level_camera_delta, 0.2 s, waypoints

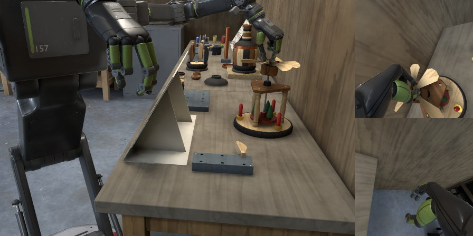R -77 144 534, 1 100 0, 75 0 -67, 45, tips 15 17 124, 24 77 126, 6 77 125, -10 40 66, -22 40 59. L 316 199 1086, 8 99 12, -78 -1 62, 1, tips 16 -35 125, 16 -58 126, 7 -44 66, -10 -42 59, -21 -41 53. Base. Camera 464, 0 36 93, 100 -1 0

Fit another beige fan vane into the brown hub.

R500500500500500500501t500500500i500500500m500499500r500500500l500500500 L500505499500500500499t500493498i501506498m500500500r500500500l500500500 B500500500
